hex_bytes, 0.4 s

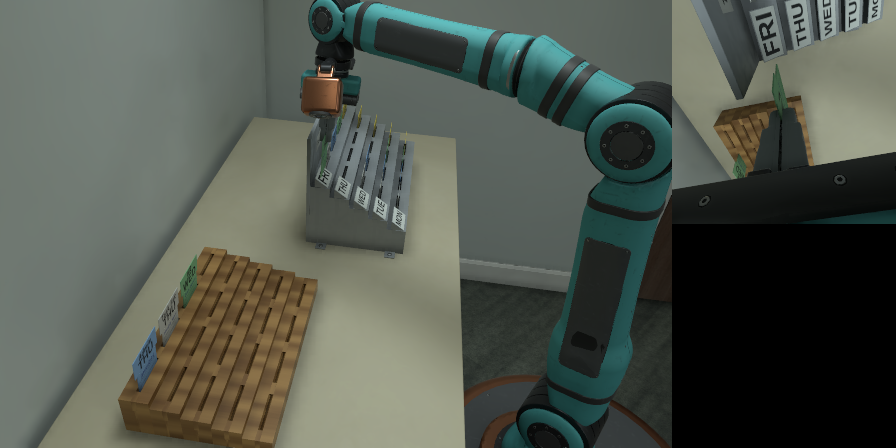R 2 521 1048, -6 99 -13, 99 4 -15, 0. Base. Camera 812, 2 58 82, 100 -4 0

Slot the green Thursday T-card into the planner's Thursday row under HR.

CC18E67A37E67F681CFEE800800800
